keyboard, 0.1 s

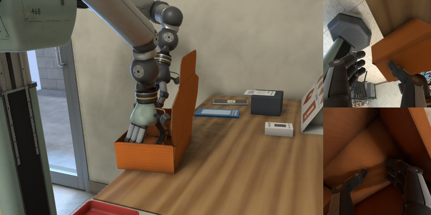R -50 356 791, 0 100 -1, -77 -1 -64, 46, tips 0 -33 144, 23 30 146, 0 30 146, -23 31 146. L -46 276 965, -26 90 -34, 55 -15 -82, 54, tips 0 36 144, 23 -36 146, 0 -36 146, -23 -36 146. Base. Camera 1135, -1 28 96, 100 5 0

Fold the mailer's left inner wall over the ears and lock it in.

R> z4 L> d2 f3 s3 i2 e4 l2 z3
